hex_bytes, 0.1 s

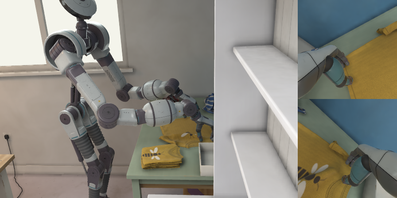R 284 877 1612, 0 100 -1, 99 0 17, 46, tips 21 25 153, 30 91 154, 6 91 154. L 228 876 1960, -1 100 -1, -99 -1 -15, 45, tips 21 -25 153, 30 -91 154, 6 -91 154. Base. Camera 1685, -2 35 94, 100 7 0

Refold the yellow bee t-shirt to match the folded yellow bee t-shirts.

7FF8018198008008009DE8008008008008008008008008007FF7FF8198008008009EA800800800800800800800800800800800800
